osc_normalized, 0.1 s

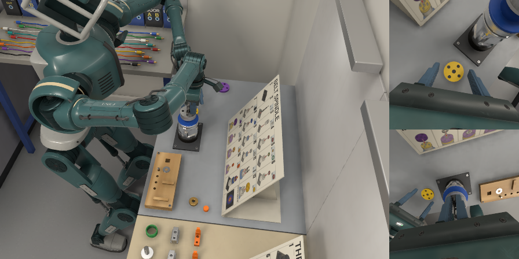R 406 -5 155, 0 -1 -100, 1 -100 1, 11. L 385 127 47, 25 -43 -87, -86 -50 0, 68. Base. Camera 517 -911 1103, -8 65 -76, 99 13 1

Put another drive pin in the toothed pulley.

[0.000, 0.000, 0.000, 0.000, 0.000, 0.000, 0.61, 0.000, 0.000, 0.000, 0.000, 0.000, 0.000, -0.24, 0.000, 0.000, 0.000]
